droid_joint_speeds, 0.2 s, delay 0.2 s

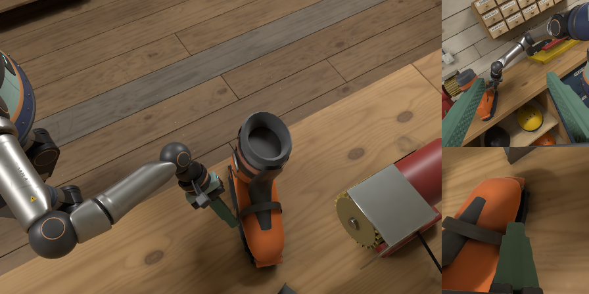R joints 14 82 -22 100 -143 75 126, 434 -615 85, 33 -61 -72, -88 9 -47, 0. L joints 57 28 -17 92 -48 90 -62, 389 81 391, -35 -93 -7, -87 35 -35, 80. Torso joints 382. Camera 140 -890 1130, 31 38 -87, 85 -53 7

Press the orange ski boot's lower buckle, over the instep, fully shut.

[0.02, -0.17, -0.06, -0.17, -0.14, -0.08, -0.05, 1.00, 0.02, -0.02, -0.03, -0.04, -0.02, 0.00, -0.01, 0.00, -0.001]
